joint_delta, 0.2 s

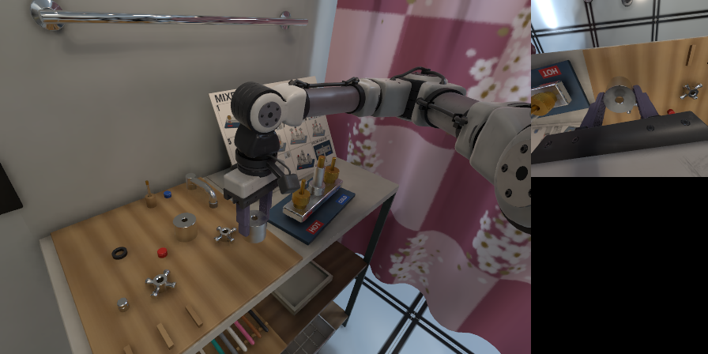R joints 43 86 -91 132 87 -92 71, 569 137 101, -1 0 -100, -30 96 0, 48. Torso joints 657. Base. Camera 232 351 451, 70 -49 -53, -54 -84 5

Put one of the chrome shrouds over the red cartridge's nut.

R566527546503552483438490 T496 B500500500
